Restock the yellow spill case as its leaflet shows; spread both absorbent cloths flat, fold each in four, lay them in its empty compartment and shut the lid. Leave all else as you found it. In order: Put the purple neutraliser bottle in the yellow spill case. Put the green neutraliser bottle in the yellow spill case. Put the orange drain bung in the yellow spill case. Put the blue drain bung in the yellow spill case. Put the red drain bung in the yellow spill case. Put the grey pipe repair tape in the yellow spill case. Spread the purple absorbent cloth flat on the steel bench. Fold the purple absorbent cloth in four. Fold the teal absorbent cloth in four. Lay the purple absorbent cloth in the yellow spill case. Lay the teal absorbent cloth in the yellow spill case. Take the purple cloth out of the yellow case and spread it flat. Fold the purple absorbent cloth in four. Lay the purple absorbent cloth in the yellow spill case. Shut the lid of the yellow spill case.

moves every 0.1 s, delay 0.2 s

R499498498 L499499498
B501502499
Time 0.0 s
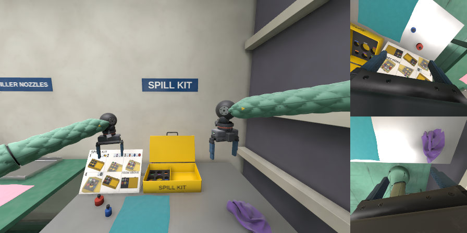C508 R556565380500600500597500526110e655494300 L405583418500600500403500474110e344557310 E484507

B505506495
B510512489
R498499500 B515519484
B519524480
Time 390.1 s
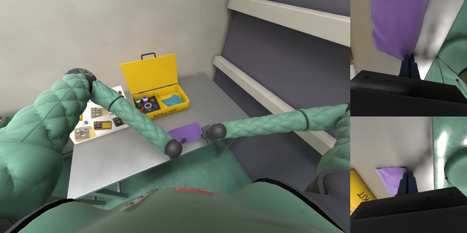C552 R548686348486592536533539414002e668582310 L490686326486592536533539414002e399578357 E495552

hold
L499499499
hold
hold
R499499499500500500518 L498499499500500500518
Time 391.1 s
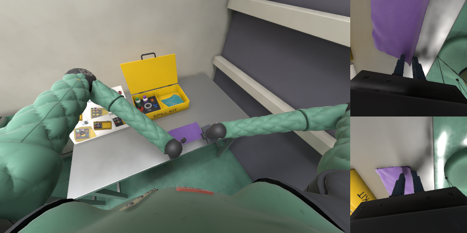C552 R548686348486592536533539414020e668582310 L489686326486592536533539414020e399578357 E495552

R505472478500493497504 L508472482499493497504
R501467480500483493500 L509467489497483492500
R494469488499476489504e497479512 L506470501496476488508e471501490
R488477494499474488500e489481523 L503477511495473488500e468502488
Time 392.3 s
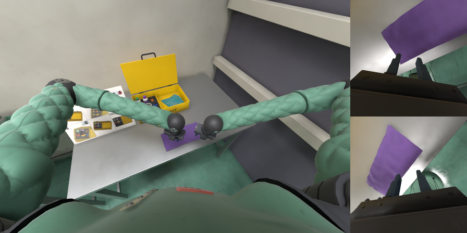C552 R535667338492597521597513479040e655566330 L499667340497600507597505477040e379585347 E495552

R474498495497472493504 L508498533491471496504
R474498494497472494500e461484532 L509499534491472497500
R474499494497476495500 L510498533493476498500
R474499495498483496500 L509499532495483499500e512505504
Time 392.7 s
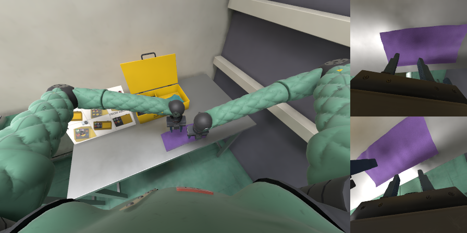C552 R526667337494599515599504515048e641560345 L503667352501600495599499515049e379591345 E495552

R482498496499492498500 L506499523498492500500e511500505
R491498497 L503498511500497500500
R498499498500500500505 L500498501500499500505
L499498498
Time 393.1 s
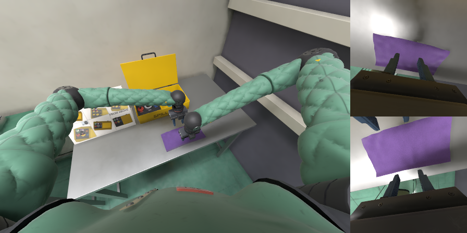C553 R518667335496599511593500536048e630558352 L507668364504599489593500536049e383592346 E495552

hold
R498499499500500500497
L499499499500501500497
hold
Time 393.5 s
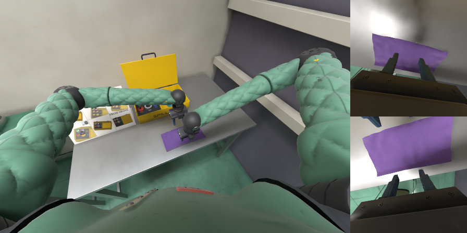C552 R517667335496599511593500536053e630558352 L506667364504599489593500536054e382592346 E495552

R500499499
hold
hold
R500510507500500500505
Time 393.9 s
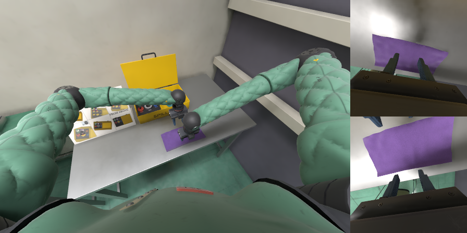C553 R517667335496599511593500536050e630558352 L507667364504599489593500535051e383592346 E495552

R500523515500500500508
R499532519
R498534519
R497528515
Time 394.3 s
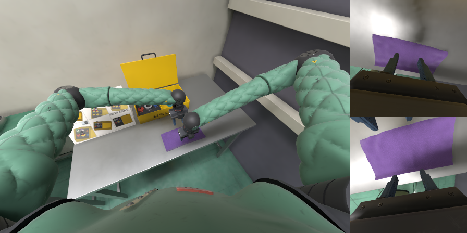C552 R518674340496599511593500536058e629563352 L507667364504599489594500535051e382592346 E495552

R497521508
R498515502
R499512498e493506503
R500508496e496504502
